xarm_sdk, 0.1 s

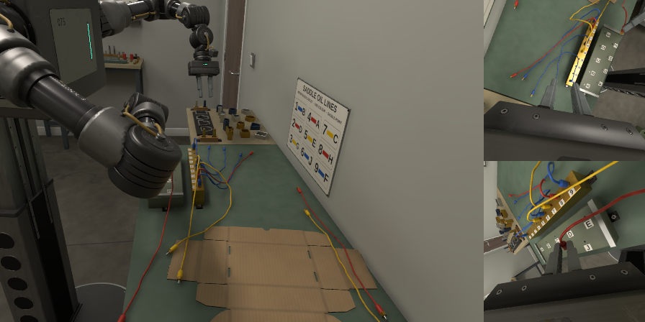R 342 16 1036, 24 58 -78, -15 -77 -62, 11. L 443 323 1184, 14 -38 -91, -94 -34 -1, 27. Base. Camera 528 -860 1496, 6 89 -44, 100 -2 9
right.set_servo_cartesian([341.7, 15.7, 1035.9, -141.7, -5.7, -15.3])
right.set_gripper_position(83)
left.set_servo_cartesian([443.1, 323.3, 1184.1, -179.7, -24.0, -70.3])
left.set_gripper_position(210)
base.move(0.0, 0.0, 0.0)

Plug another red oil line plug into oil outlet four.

right.set_servo_cartesian([349.5, 57.4, 1053.6, -147.2, -23.3, -1.8])
right.set_gripper_position(0)
left.set_servo_cartesian([443.2, 324.1, 1183.9, -179.7, -24.1, -70.3])
